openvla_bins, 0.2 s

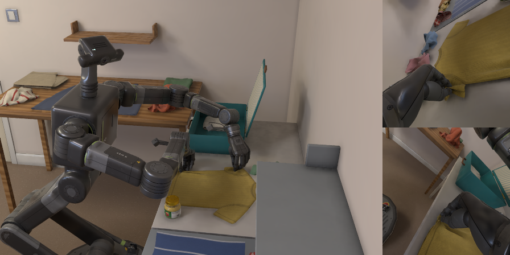R -43 177 1771, 0 90 45, 15 -44 89, 0, tips 15 40 125, 22 52 126, 3 48 126, -13 47 122, -27 49 109. L 192 172 1778, 1 90 43, -38 -40 83, 0, tips 16 -40 125, 22 -54 126, 3 -48 126, -12 -47 122, -27 -49 109. Base. Camera 951, 0 -90 -44

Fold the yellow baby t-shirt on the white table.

128 123 124 128 128 128 0 128 128 128 128 128 128 128 128 128 128 128 128 128 128 128 128 123 122 129 132 129 1 128 128 128 128 128 128 128 128 128 128 128 128 128 128 128 128 128 128
